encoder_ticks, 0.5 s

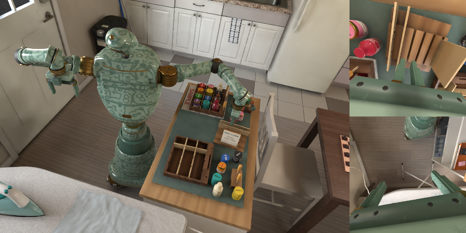R joints 135 56 -89 118 -107 139 -165, 331 -245 337, 0 0 -100, 0 100 0, 110. L joints 92 123 -87 100 128 -107 -94, 167 652 114, 2 -3 -100, 97 -26 3, 14. Torso joints 361. Base. Camera 1227 353 1149, -71 -3 -70, -11 99 6
3581,2690,1040,3393,836,3624,174,110,3092,3452,1056,3191,3505,828,981,14,361,0,0,2048

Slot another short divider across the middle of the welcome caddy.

3582,2689,1039,3394,836,3625,174,110,3128,3456,978,3137,3448,884,890,14,361,0,0,2048
